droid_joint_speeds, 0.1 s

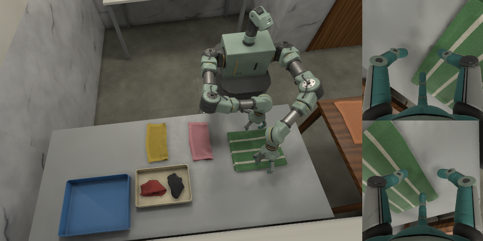R joints 103 14 -101 111 -109 94 124, 407 -1 879, 0 0 -100, -53 85 0, 69, tips 0 -43 147, 37 21 146, -37 21 146. L joints 108 2 -123 67 -96 70 -76, 656 10 880, 33 0 -94, -44 -88 -16, 70, tips 0 43 146, 37 -22 146, -37 -21 147. Torso joints 264. Base. Camera 956 -416 2029, -48 -1 -88, 8 100 -5

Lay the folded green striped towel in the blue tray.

[-0.13, -0.01, -0.09, 0.00, -0.12, -0.09, 0.06, 0.51, 0.000, 0.000, 0.000, 0.000, 0.000, 0.000, 0.000, 0.000, 0.000, -0.13, -0.06, 0.00, -0.15, 0.06, 0.06, -0.09, 0.50, 0.000, 0.000, 0.000, 0.000, 0.000, 0.000, 0.000, 0.000, 0.000, 0.000, 0.000, 0.000, 0.00]
